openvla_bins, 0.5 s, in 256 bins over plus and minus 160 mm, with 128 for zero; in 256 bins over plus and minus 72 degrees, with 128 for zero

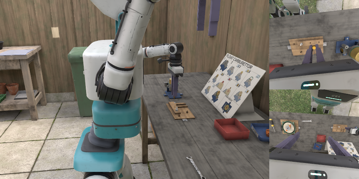R 243 -205 807, 2 94 35, -1 -35 94, 128. L 225 23 1344, 2 93 35, -15 -35 93, 14. Base. Camera 1437, -2 -94 -35

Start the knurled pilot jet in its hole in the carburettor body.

128 128 128 128 128 128 255 128 85 163 126 36 94 1 128 128 128
